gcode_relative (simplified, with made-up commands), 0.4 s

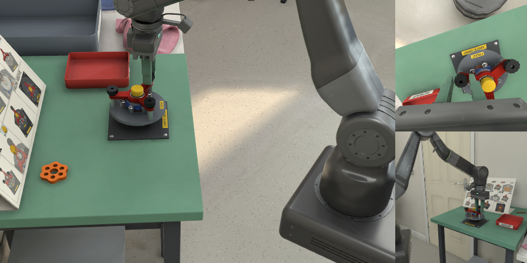R 579 7 939, 0 0 -100, -40 92 0, 31. Base. Camera -81 912 1705, 38 -66 -64, -85 -52 3

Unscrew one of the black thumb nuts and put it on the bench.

G91 G1 X-0.1 Y0.3 Z0.4 A0.0 B0.1 C5.7 S19.5
